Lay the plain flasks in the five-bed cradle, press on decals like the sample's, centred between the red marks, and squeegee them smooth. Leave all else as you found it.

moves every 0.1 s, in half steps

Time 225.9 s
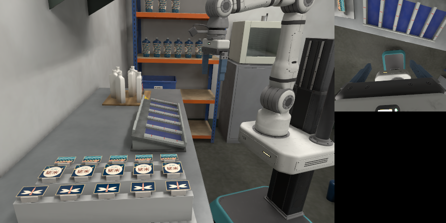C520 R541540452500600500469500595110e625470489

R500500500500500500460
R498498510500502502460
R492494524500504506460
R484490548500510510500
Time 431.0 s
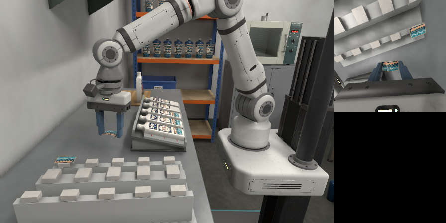C520 R461572399496600497402497522046e541477433

R559462599497546503500
R559464599497546503500
R559466599495546504500
R557472599497546503500
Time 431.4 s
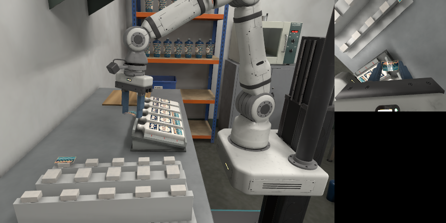C520 R474564420491600495416495554046e560468445

R557486597497546503500
R556502595497546503500
R556516595497546503500
R553526594497544503500
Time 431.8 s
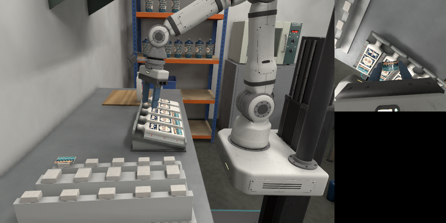C520 R486564441487599495439496579046e576465451

R554530594497542503500
R553530594497542503500
R553530594497544503500
R553532594497544503500
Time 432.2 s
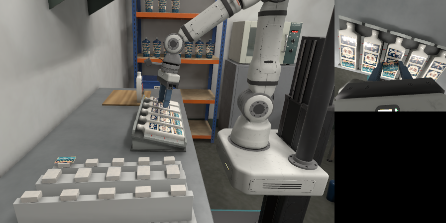C520 R498571460483598497468498595046e586465451

R552530590497542503500
R547528581497538503500
R535520564498528501500
R522514543500518500500
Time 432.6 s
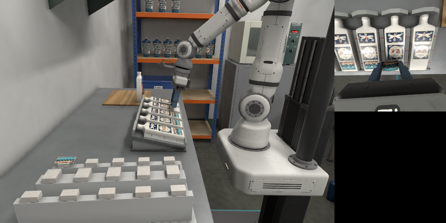C520 R508576477480598499495500600046e590465450

R509506522
R502502508502504499500
hold
R500500500500500500500
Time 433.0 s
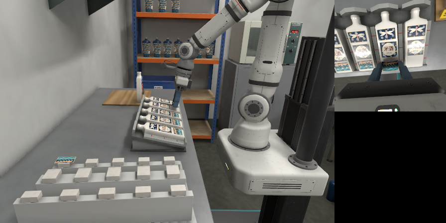C520 R510577480480598500499500600046e590465449

hold
hold
R497504499500498500500
R497510499
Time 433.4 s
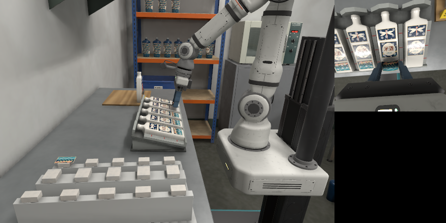C520 R510577480480598500499500600046e589465449

R497514499
R499514498501498502500
R499512498
R498506501500500500511
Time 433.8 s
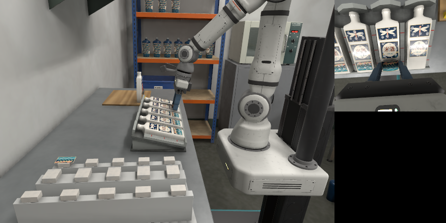C520 R509580479479598500497500600046e587465450

R498502501
hold
hold
hold
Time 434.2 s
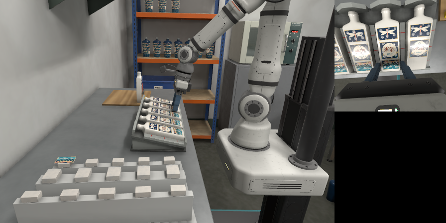C520 R509581480479598500498500600057e587465451

hold
R500492500
R501482496500498500500
R493472479500494500500
R482468457502488499500
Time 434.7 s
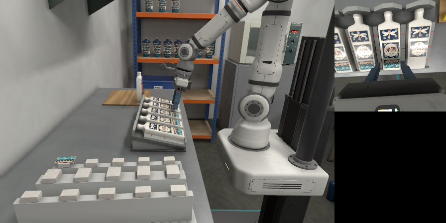C520 R509577478479598499496500600057e590465450

R468472433503480497500
R453474412501474497500
R445478402501472497500
R443480396503470497500
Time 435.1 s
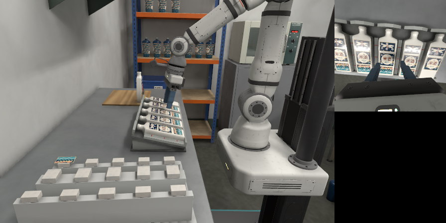C520 R500571461481598498479498598057e588465451

R443482394501470497500
R443482394501468497500
R440484398501466497500
R438488400503464497500
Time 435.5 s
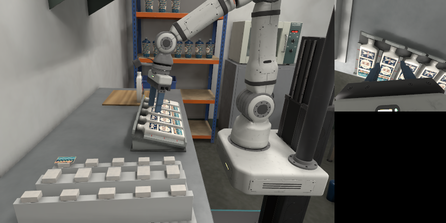C520 R487567439484599497456496590057e577465450

R434498406503460497500
R429506411503456497500
R427514416503454495500
R426516419503452495500
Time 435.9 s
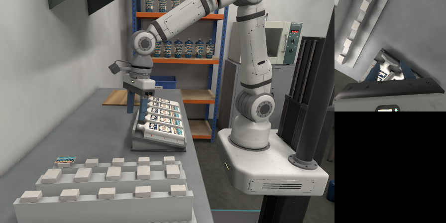C520 R472568419489599496431495572057e558469444

R424518421503450497500
R424518421503450497500
R426518421505452496500
R426516421505452496500
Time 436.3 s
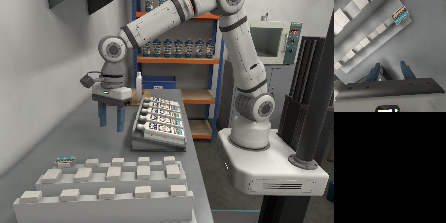C520 R456571402494600496409496542057e539478434

R427516423505450496500
R425516425503450495500
R428516427503454497500
R436514432503458497500
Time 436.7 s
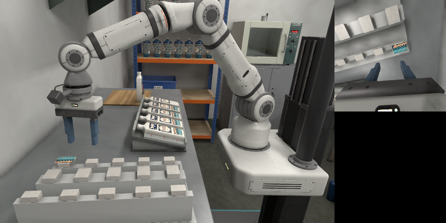C520 R442574388499600498401499510057e522492423

R452510448504468499500
R469506468502480499500
R485502486500490500500
R496500495
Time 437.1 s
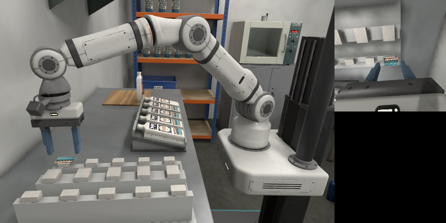C520 R432576378500600501401500489057e514503417

hold
hold
R499504503498502501495
R499512503498504501500
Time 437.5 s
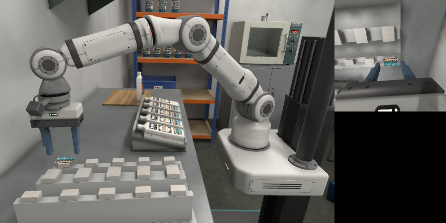C520 R432577378500600500401500489056e514503417

R499520504
R499524504500504500500
R499522503
R500518500
